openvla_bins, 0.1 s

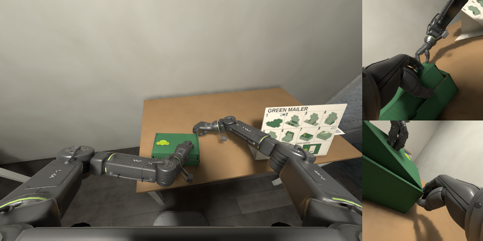R 92 85 731, -48 58 66, -86 -46 -23, 2, tips 13 34 103, 18 47 104, 3 49 105, -10 51 102, -23 52 92. L 41 164 594, 28 40 87, -33 89 -30, 58, tips 11 -7 105, 18 -76 105, 4 -77 105, -11 -75 102, -23 -75 92. Base. Head 0 49. Camera 663, 0 -66 -75

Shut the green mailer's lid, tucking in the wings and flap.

128 128 128 128 128 128 26 128 125 129 128 130 129 128 129 129 128 128 128 128 128 128 128 133 129 127 128 128 181 128 128 128 128 128 128 128 128 128 128 128 128 128 128 128 128 128 128 128 128
